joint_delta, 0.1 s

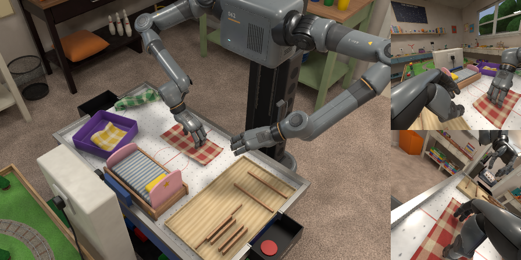R joints 49 54 -78 118 74 -41 -23, 417 -15 27, -1 0 -100, -2 100 0, 71, tips 16 3 124, 28 91 124, 6 91 125, -17 91 121. L joints -26 97 -12 122 -7 17 111, 435 233 176, -2 -59 -81, -93 30 -20, 25, tips 17 -26 123, 25 -67 124, 6 -67 124, -14 -67 121. Torso joints 630. Base. Camera 1137 750 1070, -50 -52 -69, -70 72 -4

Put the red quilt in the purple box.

R497496498494498502497499t500500500i500500500m500500500r500500500 L501500499500500500500501t500500500i500500500m500500500r500500500 B500500500
